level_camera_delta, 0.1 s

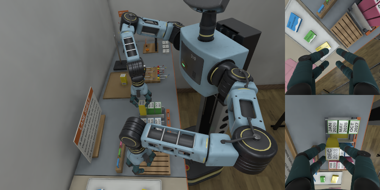R -81 653 610, 1 100 -1, 100 -1 -5, 30, tips 19 -23 130, 19 24 131, -19 23 130, -19 -23 130. L -77 639 277, 0 100 0, 75 0 66, 17, tips 19 16 131, 19 -16 131, -19 -17 131, -19 16 131. Base. Camera 1656, -8 70 71, 99 12 0

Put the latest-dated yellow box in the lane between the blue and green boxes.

R499529500499498499485t500507498i500487496m500488497r500511497 L500500500500500500501t500500500i500500500m500501500r500499500 B500500500
